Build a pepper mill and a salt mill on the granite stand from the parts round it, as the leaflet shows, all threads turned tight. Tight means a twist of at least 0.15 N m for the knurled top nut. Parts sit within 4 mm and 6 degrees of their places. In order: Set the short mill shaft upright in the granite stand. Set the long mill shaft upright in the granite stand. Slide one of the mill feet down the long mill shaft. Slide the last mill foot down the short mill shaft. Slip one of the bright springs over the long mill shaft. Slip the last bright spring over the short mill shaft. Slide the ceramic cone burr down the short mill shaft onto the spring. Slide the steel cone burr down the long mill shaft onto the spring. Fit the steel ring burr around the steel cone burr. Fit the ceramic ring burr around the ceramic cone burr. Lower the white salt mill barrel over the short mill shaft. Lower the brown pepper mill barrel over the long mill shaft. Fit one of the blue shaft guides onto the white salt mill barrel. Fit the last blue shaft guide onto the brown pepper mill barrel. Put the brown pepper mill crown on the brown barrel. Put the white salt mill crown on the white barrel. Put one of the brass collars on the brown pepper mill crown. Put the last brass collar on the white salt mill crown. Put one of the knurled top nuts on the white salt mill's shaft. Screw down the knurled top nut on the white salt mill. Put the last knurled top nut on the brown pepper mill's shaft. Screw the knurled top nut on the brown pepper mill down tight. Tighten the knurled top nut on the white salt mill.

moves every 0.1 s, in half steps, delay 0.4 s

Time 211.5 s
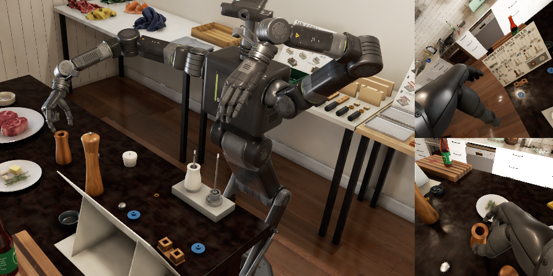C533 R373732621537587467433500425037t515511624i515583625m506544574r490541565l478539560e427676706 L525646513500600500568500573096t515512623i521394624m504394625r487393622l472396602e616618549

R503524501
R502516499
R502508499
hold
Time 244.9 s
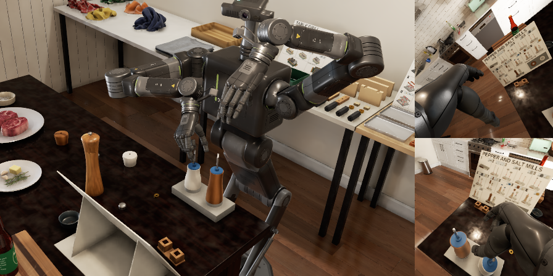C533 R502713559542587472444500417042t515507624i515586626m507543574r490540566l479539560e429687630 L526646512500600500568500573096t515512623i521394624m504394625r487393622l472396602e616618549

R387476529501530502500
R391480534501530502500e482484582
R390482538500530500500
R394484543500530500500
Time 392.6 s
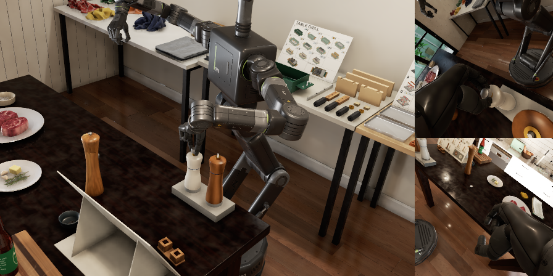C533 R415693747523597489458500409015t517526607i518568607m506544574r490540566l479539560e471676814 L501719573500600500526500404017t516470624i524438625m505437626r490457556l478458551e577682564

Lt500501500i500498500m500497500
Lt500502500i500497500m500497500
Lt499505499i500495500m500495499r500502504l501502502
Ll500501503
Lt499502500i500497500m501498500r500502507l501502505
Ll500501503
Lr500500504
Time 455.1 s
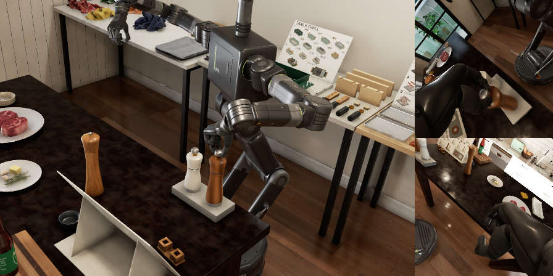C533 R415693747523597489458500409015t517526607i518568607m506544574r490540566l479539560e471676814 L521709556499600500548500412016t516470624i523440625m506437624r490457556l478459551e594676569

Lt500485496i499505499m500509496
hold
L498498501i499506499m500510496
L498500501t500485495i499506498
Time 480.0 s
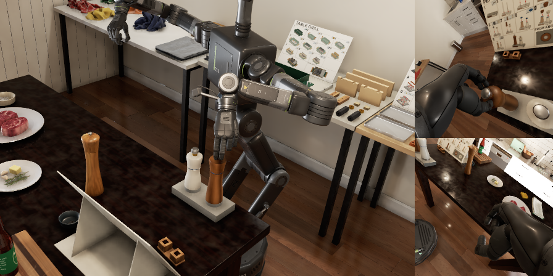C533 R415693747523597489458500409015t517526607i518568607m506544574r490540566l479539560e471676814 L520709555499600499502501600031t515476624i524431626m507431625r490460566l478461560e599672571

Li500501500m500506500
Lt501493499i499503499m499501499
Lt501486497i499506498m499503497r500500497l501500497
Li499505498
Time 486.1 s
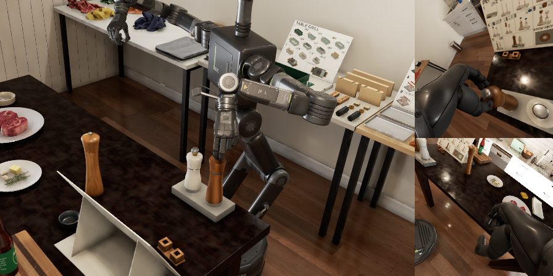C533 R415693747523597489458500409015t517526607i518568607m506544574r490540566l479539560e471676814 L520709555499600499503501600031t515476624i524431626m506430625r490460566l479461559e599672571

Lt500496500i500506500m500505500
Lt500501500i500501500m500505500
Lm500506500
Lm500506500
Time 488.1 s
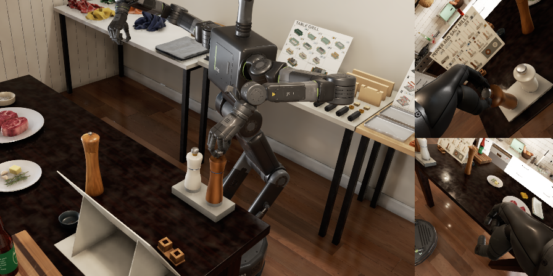C533 R415693747523597489458500409015t517526607i518568607m506544574r490540566l479539560e471676814 L520709556500600500590500543016t515471624i524439626m506442625r491459557l479459552e618661586

L499500498500606500500
L497500499500606500500
L497500499497608499500
L497500499497602499500
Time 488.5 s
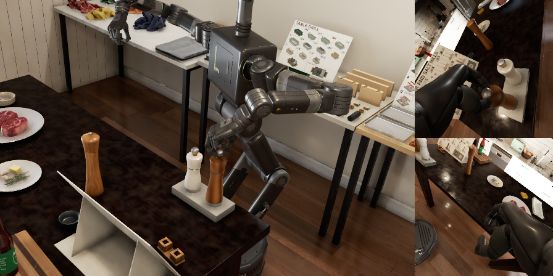C533 R415693747523597489458500409015t517526607i518568607m506544574r490540566l479539560e471676814 L521709555500600500598500478016t515471624i524439626m506442625r490458557l478458551e612669580

L500500500499566498500
L500498500
hold
L502498499500500500500
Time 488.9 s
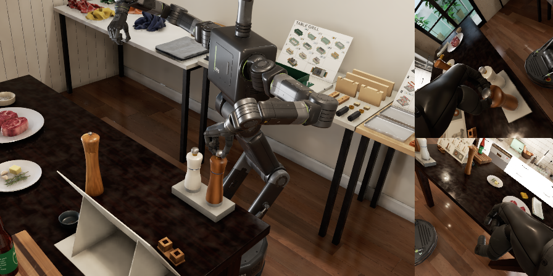C533 R415693747523597489458500409015t517526607i518568607m506544574r490540566l479539560e471676814 L520709555499600500558500419016t515471624i524439626m506441625r490457556l478458551e597675570

hold
L500500500
hold
Lt501491498i499506498m500503499
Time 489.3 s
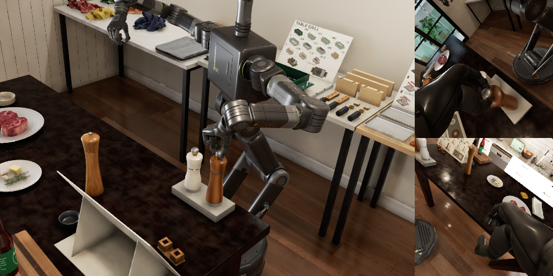C533 R415693747523597489458500409015t517526607i518568607m506544574r490540566l479539560e471676814 L520709555499600500548500412016t515471624i524439626m506441625r490457556l478458551e593677568

Lt500500501i500500501m500501500
Lt500501500i500499500m500499500
Lt500501500i500498500m500498500
Lt500501499i500498499m500497499
Lt500502500i500497500m500497500
Lt500505500i500494500m500491500r500502503l500501501
Lt501503500r500503504l501502505
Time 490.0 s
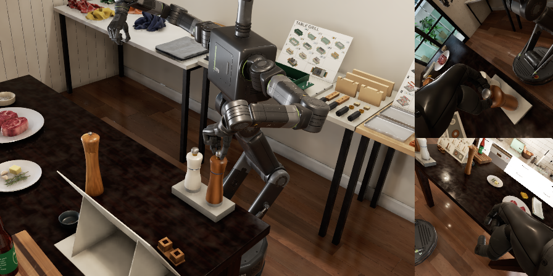C533 R415693747523597489458500409015t517526607i518568607m506544574r490540566l479539560e471676814 L520709555499600500548500412020t514473625i524437626m506440625r490457556l478458551e593677568

Lt501501500r500500505l500501504
Lr500501504l500501503
L498498501r500500502l500500502
L496498501r500500502
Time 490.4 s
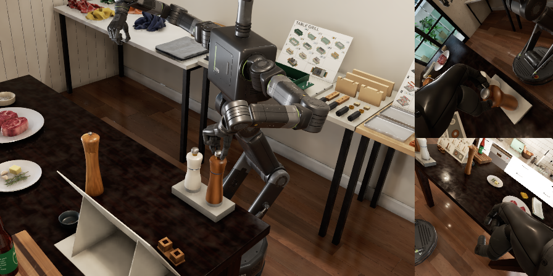C533 R415693747523597489458500409015t517526607i518568607m506544574r490540566l479539560e471676814 L520709555499600500548500412031t514477624i524431626m506432625r490459559l478460553e593677568

L496498501500478500500r500500502l501500502
L498498501500438500500r500501503
L501498502500406500500r500500502l500500502
L503498503500396500500r500500502e585468549
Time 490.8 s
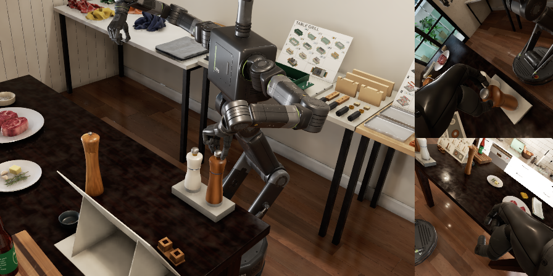C533 R415693747523597489458500409015t517526607i518568607m506544574r490540566l479539560e471676814 L520709555499600500548500412031t515476624i524430626m506430625r490459562l478460556e593677568

L501498502500392500500
L498498501501392502500l501501501
L498500501501396502500e554466547
L498498501499404503500
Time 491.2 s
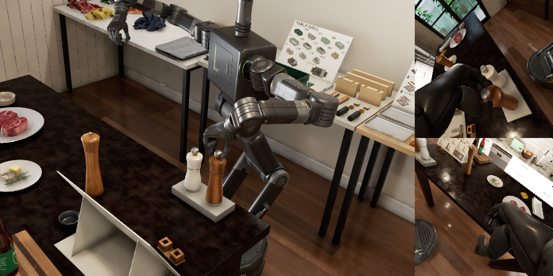C533 R415693747523597489458500409015t517526607i518568607m506544574r490540566l479539560e471676814 L520709555501600500586499450031t515476624i524430626m506430625r490460565l478460559e606672575

L496498501499408503500
L496498501500410500500
L496500501500410500500
L497500499500404500500
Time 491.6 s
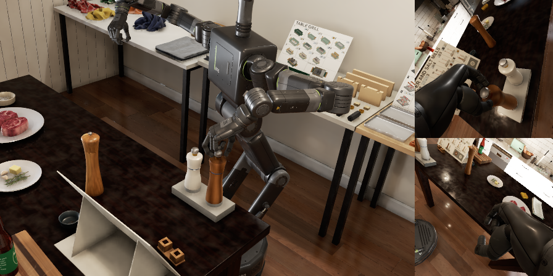C533 R415693747523597489458500409015t517526607i518568607m506544574r490540566l479539560e471676814 L520709555500600500599500511031t515476624i524430626m506430625r490460566l479461560e615667582

L497500497501400502500
L496500495501394502500
L497500497500394500500
L497500499500420500500
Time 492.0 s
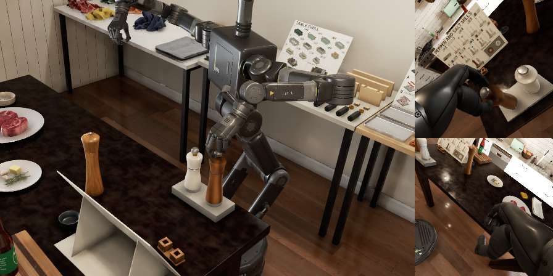C533 R415693747523597489458500409015t517526607i518568607m506544574r490540566l479539560e471676814 L520709556500600500568500573031t515476624i524430626m506430625r490460566l479461560e615660584

L499500498501460497500
L501500497501490497500
Lt500499500i500503500
Lt500495500i500507500m500504501
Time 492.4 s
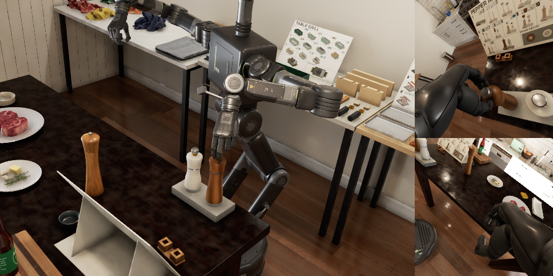C533 R415693747523597489458500409015t517526607i518568607m506544574r490540566l479539560e471676814 L520709556499600499512501599031t515476624i524430626m506430625r490460566l479461560e604667575

Lt500495500
L498500501t500495500i500507499m500505500
Lt500496500i500507500m500506500
Lt500501500i500502500m500506500
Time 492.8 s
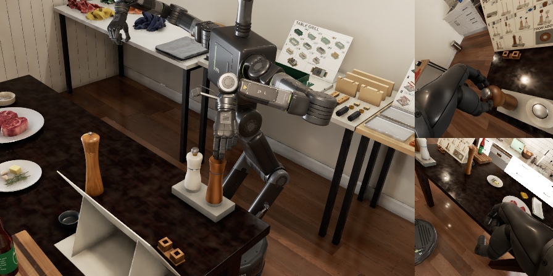C533 R415693747523597489458500409015t517526607i518568607m506544574r490540566l479539560e471676814 L520709555499600500503500600028t515475624i524433626m506431625r490460566l479461560e599672571

Lm500505500
Lt501493498i499505498m500502498
Lt501485497i498508498m500503498r500500497l500500498
Lt501484496i498508498m500504498
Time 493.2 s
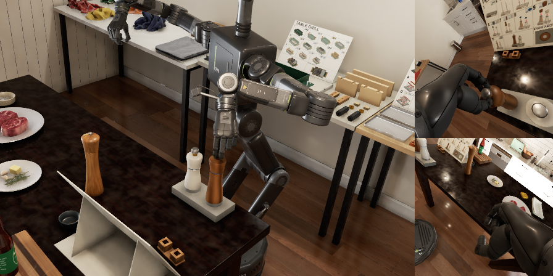C533 R415693747523597489458500409015t517526607i518568607m506544574r490540566l479539560e471676814 L520709555499600500503500600020t515473625i525438627m506437626r490460566l479461560e598672571

Lm500505498r500500497l501500497
Li499509497r500500497l501499497
Lr500500497
L499500498500530500500i499510497m500506497r500500497l500500498
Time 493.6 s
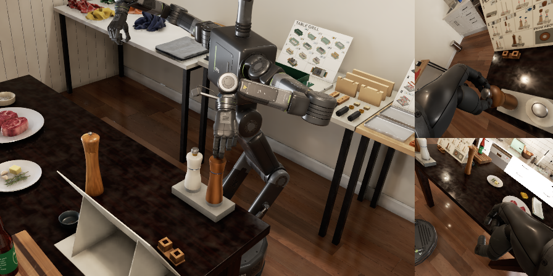C533 R415693747523597489458500409015t517526607i518568607m506544574r490540566l479539560e471676814 L520709555499600500503500600018t515471624i524438626m506438625r490460564l479461558e598672571

L499500498500570500500t501486496r500500497l500500498
L503498501500596500500t502484495i498510497m500506497l500500498
L503498503500604500500t502482495m500507498r500499497l500499498
L500498500501600502500i497511496m500507497l500499498
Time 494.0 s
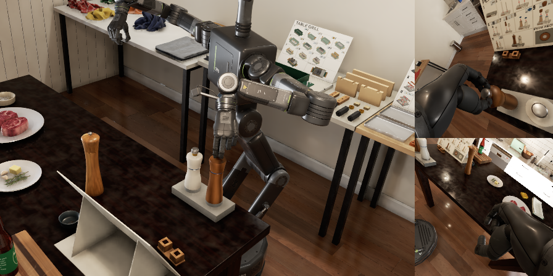C533 R415693747523597489458500409015t517526607i518568607m506544574r490540566l479539560e471676814 L520709555499600500504500600018t515471624i525439626m506438625r490460561l479460555e598672571

L499498496499592503500
L497500497499588503500r499499499l500499499e520512514
L497500497499588503500t502481494e507536495
L497498499501588502500
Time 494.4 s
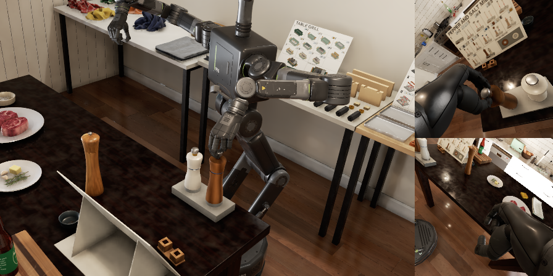C533 R415693747523597489458500409015t517526607i518568607m506544574r490540566l479539560e471676814 L520709556501600500570499572018t515471624i525439626m506438625r491459557l479460552e615658584

L499500498500594500500i498510497r500498499l500499499
L499500498500600500500
L497500499500606500500
L497498499498610501500
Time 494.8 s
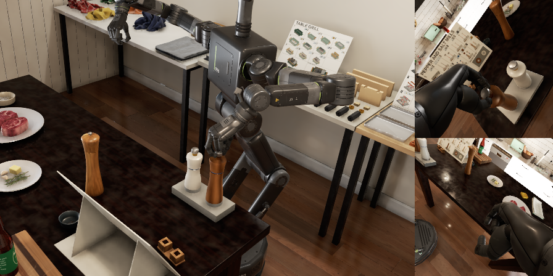C533 R415693747523597489458500409015t517526607i518568607m506544574r490540566l479539560e471676814 L520709556500600500598500518017t515471624i524439626m506438625r490458557l478459551e617663584

L497500499497610499500
L497500499499606498500
L498498501499578498500
L500498500500538500500
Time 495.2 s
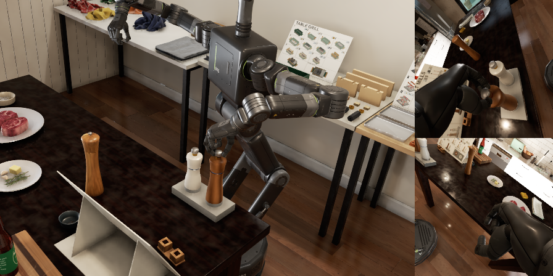C533 R415693747523597489458500409015t517526607i518568607m506544574r490540566l479539560e471676814 L520709555499600500586501449018t515471624i524439626m506438625r490457556l478458550e606671575

hold
hold
L501498502499500498500
hold
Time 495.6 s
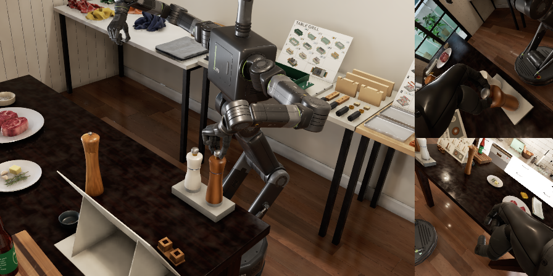C533 R415693746523597489458500409015t517526607i518568607m506544574r490540566l479539560e471676814 L520709555499600500548501412018t515471624i524439626m506438625r490457556l478458550e593676568

hold
hold
hold
hold
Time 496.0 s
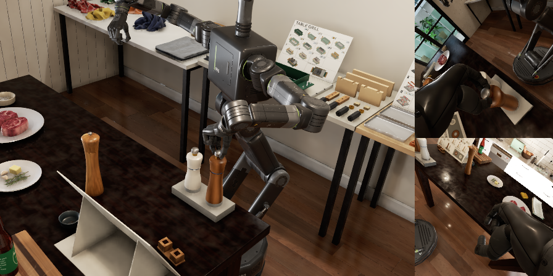C533 R415693747523597489458500409015t517526607i518568607m506544574r490540566l479539560e471676814 L520709555499600500547500412018t515471624i524439626m506438625r490457556l478458550e593676568

hold
Lt501488497i499507498m500505498
Lt500497500i500502500m500501500
Lt500501500i500499500m500499500
Lt500501500i500498500m500499500
L500498500t500501500i499498500m500498500
Lt500502500i500497500m500497500
Lt500506499i500492499m500494499r500501502l500501501
Lt500505500i500493499m500495500r500504504l501503503
Lt500501500i499496499r500501505l500502504
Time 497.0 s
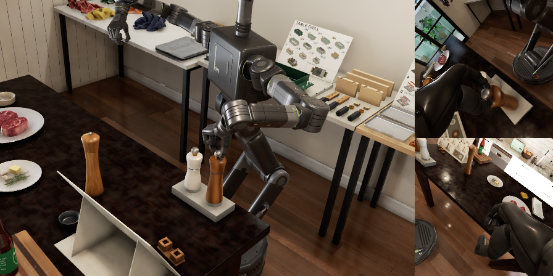C533 R415693747523597489458500409015t517526607i518568607m506544574r490540566l479539560e471676814 L520709555500600500547500412022t515473625i524436626m506436625r490457556l478458550e593676568

Lr500501503l501502504
Li500501500r500499504l501500505
hold
L500498500500488500500r500499503
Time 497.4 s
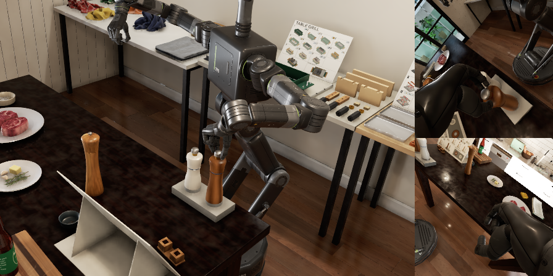C533 R415693747523597489458500409015t517526607i518568607m506544574r490540566l479539560e471676814 L520709555500600500547500412033t515478625i524429625m507430625r490460559l478460553e593676568

L500498500500450500500r500500502l500500502
L501498502500414500500
L503498501500398500500r500501501e587466548
L501498502501392502500r500501501
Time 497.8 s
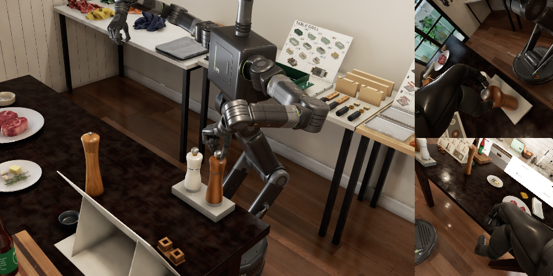C533 R415693747523597489458500409015t517526607i518568607m506544574r490540566l479539560e471676814 L520709555500600500550500413031t515476625i524430625m507430625r490458564l479461558e594676569

L499498503501392502500
L498498501501394502500
L498498501499402503500
L496498501499408503500
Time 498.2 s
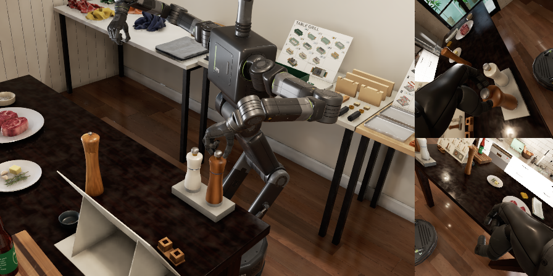C533 R415693747523597489458500409015t517526607i518568607m506544574r490540566l479539560e471676814 L520709555500600500592500461031t515476625i524430625m506430625r490459565l479461559e609670577

L496498501500412500500
L496498499500414500500
L497498499501412502500
L497500499501406502500
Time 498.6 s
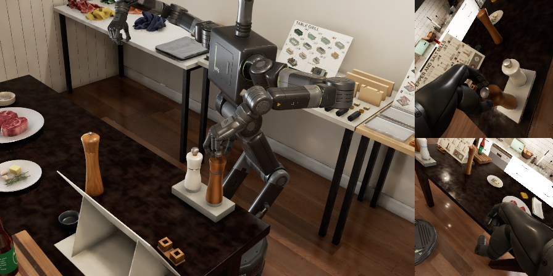C533 R415693747523597489458500409015t517526607i518568607m506544574r490540566l479539560e471676814 L520709556500600500595500530031t515476625i524430625m506430625r490460566l479461560e617661586

L497500497500400500500
L496500495500396500500
L497500497500406500500
L499500498500440500500
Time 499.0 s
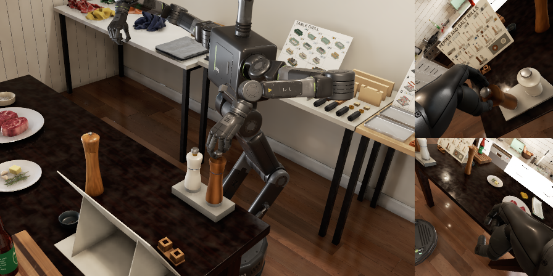C533 R415693747523597489458500409015t517526607i518568607m506544574r490540566l479539560e471676814 L520709556500600500560500580031t515476625i524430625m506430625r490460566l479461560e614657584

hold
hold
L501500502t500495500i500504500m500504500
L500500500502500499500t500494500i500505500m500505500
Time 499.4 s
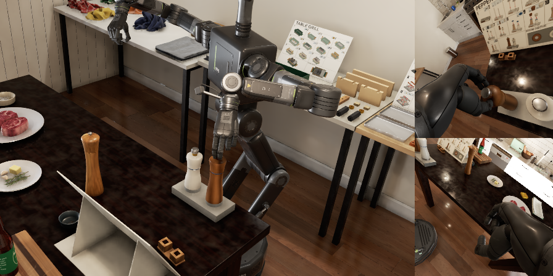C533 R415693747523597489458500409015t517526607i518568607m506544574r490540566l479539560e471676814 L520709555499600499504501600031t515476625i524430625m506430625r490460566l479461560e600669572

Li500505500m500505500
Lt500495500i500505500m500505500
Lt500498500i500505500m500506500
Lt500496499i499502499m500502499
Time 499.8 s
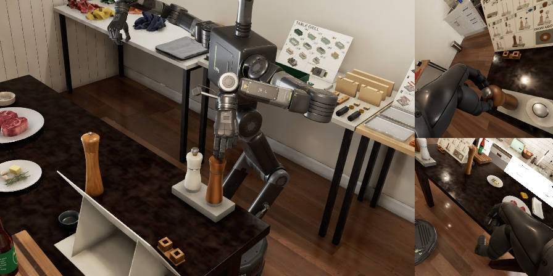C533 R415693747523597489458500409015t517526607i518568607m506544574r490540566l479539560e471676814 L520709555499600499503501600024t515473625i524433625m506433625r490460566l479461560e599670571

Lt501489496i499504498m500504497r500500498l500500498
Lt502482494i499506497m499506496r500500497
Li499508498m499507497r500500497l501500497
Lm499508497r500500497
L498498501500512500500i498509498r500500497l501499498
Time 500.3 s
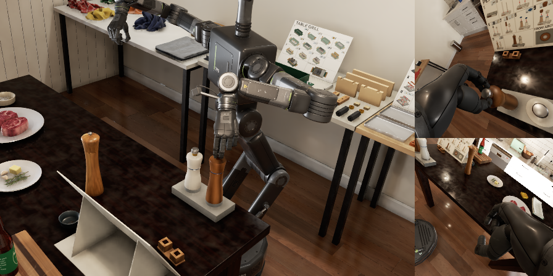C533 R415693747523597489458500409015t517526607i518568607m506544574r490540566l479539560e471676814 L520709555499600500503500600020t515472625i524437626m507437626r490460566l479461560e599670571

L498498501500548500500r500500497l500500498
L500498500500582500500r500500497l500500498
L503498501500598500500
L503498501500600500500t500485495m501506498r500499497l500499498
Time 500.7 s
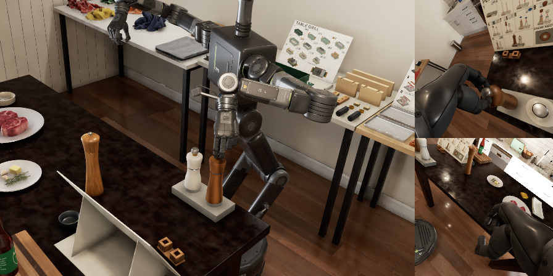C533 R415693747523597489458500409015t517526607i518568607m506544574r490540566l479539560e471676814 L520709555499600500505500600017t515469624i524436625m505437625r490460561l479460556e600669572

L500498500501596502500e544488542
L499498498501590502500
L497498497501588502500r499499499l500499498
L499498496501586502500e502542489
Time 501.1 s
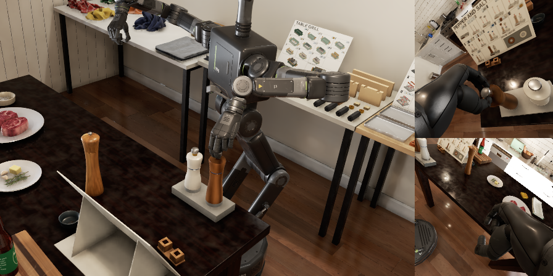C533 R415693747523597489458500409015t517526607i518568607m506544574r490540566l479539560e471676814 L520709556501600500555500583017t516469624i524436625m505438625r490460559l479460554e611657581

L497500499501588502500
L498500501498594501500r500498499
L498498501497602499500
L497498499499608498500
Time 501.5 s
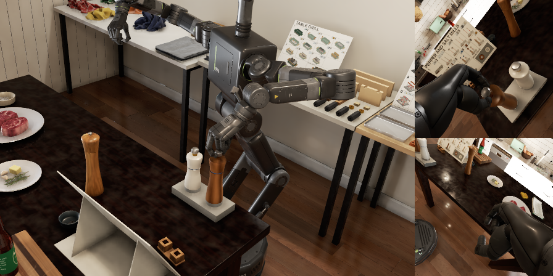C533 R415693747523597489458500409015t517526607i518568607m506544574r490540566l479539560e471676814 L520709556500600500596500528017t515469624i524436626m506437625r490458556l478459551e617659586

L497498499500608500500
L497500499500608500500
L500500500499600498500
L500498500499568498500
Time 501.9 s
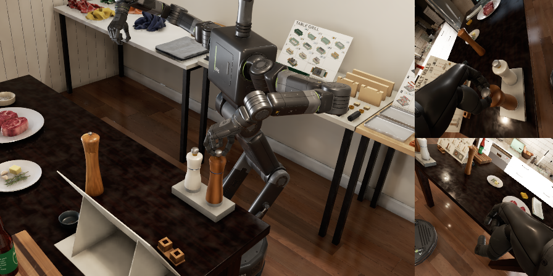C533 R415693747523597489458500409015t517526607i518568607m506544574r490540566l479539560e471676814 L520709556500600500592500461017t515469624i524436626m506437625r490457556l478459551e609669577

L500498500
hold
hold
hold
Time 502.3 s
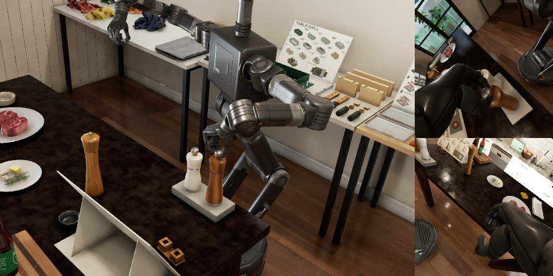C533 R415693747523597489458500409015t517526607i518568607m506544574r490540566l479539560e471676814 L520709555499600500552501415017t515469624i524436626m506437625r490457556l478459551e597675570

Lt500489497i499507498m500505498
Lt500496499i500502499m500502499
Lt500501500i500499500m500499500
Lt500501500i500498500
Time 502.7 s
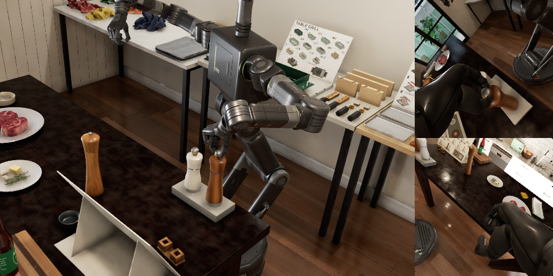C533 R415693747523597489458500409015t517526607i518568607m506544574r490540566l479539560e471676814 L520709555499600500548500412017t515469624i524436626m506437625r490457556l478459551e593677568

Lt500501500i500498500m500498500
Lt500502500i500498500m500497500
Lt500504500i500495500m500495500r500501501l500501501
Lt500505500i499496500r500501502l501502503
Lt500503500r500502506l501502505
Lr500501504
Lr500503504
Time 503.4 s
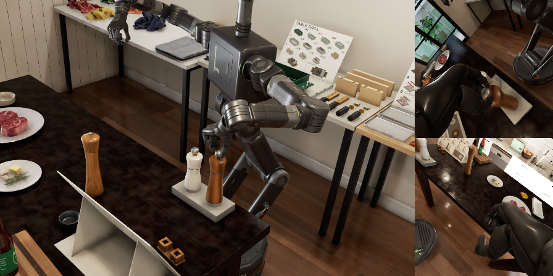C533 R415693747523597489458500409015t517526607i518568607m506544574r490540566l479539560e471676814 L520709555500600500548500412024t515472624i524433626m506434625r490457556l478459551e593677568

Lr500502504l500499503
L497500499500494500500
L497500499500460500500l500500503
L500500500500422500500r500499501
